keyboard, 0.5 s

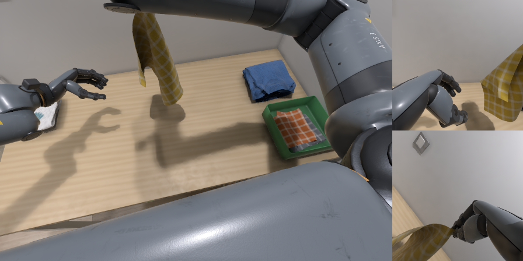R -110 216 441, 16 94 30, -37 -22 90, 0, tips 15 44 123, 24 51 125, 6 51 126, -13 47 121. L -305 451 386, 77 62 14, 17 1 -99, 44, tips 17 -17 123, 26 -77 125, 6 -77 125, -15 -77 121. Base. Camera 667, 0 89 46, 100 0 0

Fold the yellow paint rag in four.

L> d9 r2 s9 q6 l1 x1
